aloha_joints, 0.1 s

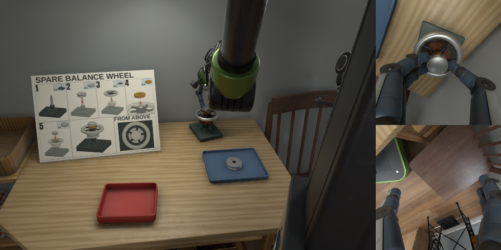R joints -20 38 40 14 -116 22, 566 -21 120, 0 0 -100, 100 0 0, 126, tips 0 -75 146, 12 74 147, -12 74 147. L joints 18 19 72 -28 -63 -131, 594 432 123, -1 -1 -100, 51 86 -1, 29, tips 0 24 146, 12 -22 147, -12 -23 147. Torso joints 721. Base. Camera -332 151 640, 79 31 -53, 37 -93 2
[0.309, 0.334, 1.254, -0.495, -1.092, -2.295, 0.23, 0.000, 0.024, 0.146, 0.012, -0.022, 0.147, -0.012, -0.023, 0.147, -0.346, 0.670, 0.692, 0.243, -2.018, 0.377, 1.00, 0.000, -0.075, 0.146, 0.012, 0.074, 0.147, -0.012, 0.074, 0.147, 0.721, 0.000, 0.000, 0.000]

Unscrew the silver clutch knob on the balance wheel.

[0.268, 0.450, 1.077, -0.692, -1.429, -1.669, 0.09, 0.000, 0.001, 0.135, 0.012, -0.006, 0.141, -0.012, -0.005, 0.140, -0.346, 0.668, 0.695, 0.243, -2.019, 0.377, 1.00, 0.000, -0.075, 0.146, 0.012, 0.074, 0.147, -0.012, 0.074, 0.147, 0.721, 0.000, 0.000, 0.000]
